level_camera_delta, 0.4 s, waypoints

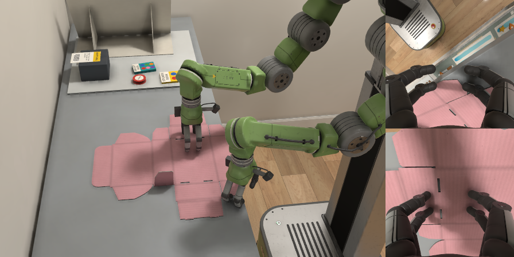R -5 971 1129, -1 100 0, 12 0 -99, 70, tips 18 -43 145, 18 43 145, -18 43 145, -18 -43 145. L 145 986 902, 6 99 9, -53 11 -84, 48, tips 19 32 130, 18 -32 131, -18 -32 131, -18 32 131. Base. Camera 987, 0 63 77, 100 0 0

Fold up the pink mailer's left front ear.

R502508500500500499498t500500500i500498501m500500499r500507501 L499494504500500500499i500500500m500500500r500499500 B500500500
